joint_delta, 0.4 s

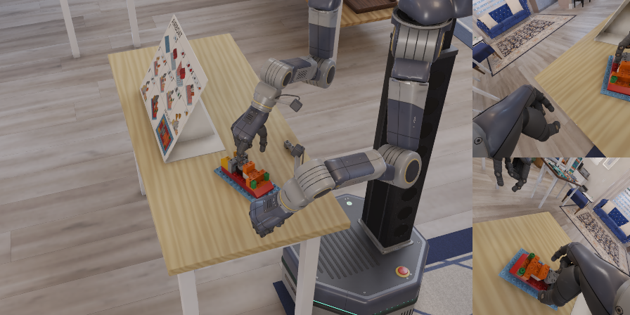R joints -40 9 4 103 -10 -79 15, 415 4 97, -3 1 -100, 94 35 -2, 45, tips 15 6 124, 15 89 125, 7 43 70, -10 42 60, -22 40 55. L joints 49 28 -31 85 44 -92 -27, 478 270 112, -22 -19 -96, -92 37 14, 11, tips 15 -28 124, 15 -65 125, 7 -43 74, -10 -40 66, -22 -39 60. Torso joints 569. Base. Camera 861 1092 1111, -26 -71 -66, -93 36 -2

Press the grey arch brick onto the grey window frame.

R545377523635691489206506t500496500i500503500m500500504r500498504l501498503 L500500500498500501499499t500500500i500500500m500500500r500500500l500500500 B500500500
